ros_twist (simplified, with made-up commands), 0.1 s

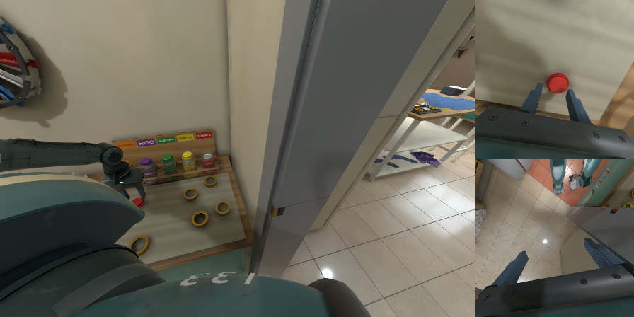R 348 -229 1291, 0 0 -100, 0 100 0, 110. L 248 574 880, -1 1 -100, -68 74 1, 46. Base. Head 29 40. Camera 103 41 1392, 67 36 -64, 48 -88 0

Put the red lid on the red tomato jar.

right_twist: {linear: {x: 0.000, y: 0.000, z: 0.000}, angular: {x: 0.00, y: 0.00, z: 0.00}}
right_gripper: {position: 0.110}
left_twist: {linear: {x: -0.006, y: -0.005, z: -0.010}, angular: {x: 0.00, y: 0.00, z: 0.00}}
left_gripper: {position: 0.046}
cmd_vel: {linear: {x: 0.000, y: 0.000}, angular: {z: 0.00}}
head: {pan: 0.00, tilt: 0.00}
